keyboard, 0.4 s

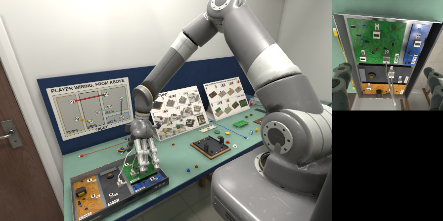R -153 448 593, -21 96 -17, 55 -3 -84, 152, tips 0 -89 177, 30 125 156, 0 89 178, -30 124 157. Base. Camera 1380, -2 37 93, 100 5 0

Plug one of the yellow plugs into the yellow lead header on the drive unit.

> d16 r7 w11 x6 thumb 0 6 2 index 0 -4 4 middle 0 -12 4 ring 0 -2 2
